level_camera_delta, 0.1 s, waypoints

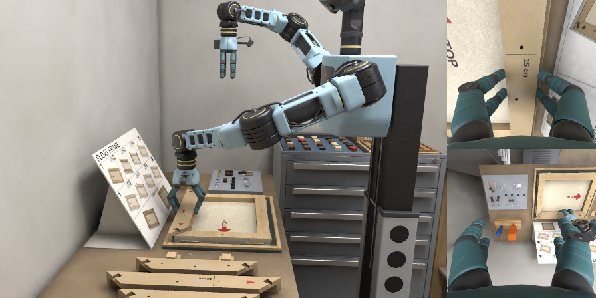R 18 70 1545, 0 100 0, -6 0 -100, 112, tips 19 -66 131, 19 66 131, -19 66 131, -19 -66 131. L -113 481 1258, 0 100 0, -100 0 6, 46, tips 19 31 130, 19 -31 131, -19 -31 131, -19 31 131. Base. Camera 503, 0 22 98, 100 -1 0

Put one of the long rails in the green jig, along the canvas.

R500500500500500500500 L500502500500501500505t500502500i500497500m500497500r500502500 B500500500
